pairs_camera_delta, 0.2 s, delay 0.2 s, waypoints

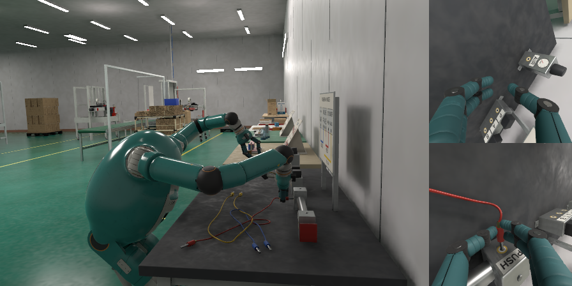R 277 217 1434, 12 74 66, 17 -67 72, 6, tips 0 -14 144, 12 7 146, -12 11 146. L 223 58 1922, 57 79 20, 75 -61 27, 24, tips 0 21 145, 12 -20 147, -12 -20 147. Base. Camera 438, -3 -99 -12

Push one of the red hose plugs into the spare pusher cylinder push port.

R: position x=+20 y=+0 z=-5 rotation rx=+0.3 ry=-0.4 rz=+0.2 grip=-6 thumb thumb_x=+0 thumb_y=+18 thumb_z=-9 index index_x=+0 index_y=-14 index_z=-7 middle middle_x=+0 middle_y=-15 middle_z=-6 | L: position x=+0 y=+0 z=+0 rotation rx=-0.7 ry=+0.0 rz=-0.1 grip=+1 thumb thumb_x=+0 thumb_y=+0 thumb_z=+0 index index_x=+0 index_y=+0 index_z=+0 middle middle_x=+0 middle_y=+0 middle_z=+0 | base forward=+0 left=+0 turn_left=+0.0
